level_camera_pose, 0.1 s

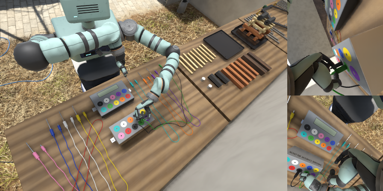R -12 550 387, 45 40 -80, 5 88 47, 11, tips 14 23 91, 15 56 92, 5 37 63. L 80 643 192, 10 50 -86, 99 1 11, 6, tips 12 -27 89, 15 -51 91, 5 -38 53. Base. Camera 1584, 12 88 46, 99 -14 0
R497637347545540420505588547011t500500500i500500500m500500500 L520661298510550414599501511006t500500500i500500500m500500500 B500500500

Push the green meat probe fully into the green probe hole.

R497637347545540420505588547010 L522659307510557419599503514010t500503500i499496499m500501501
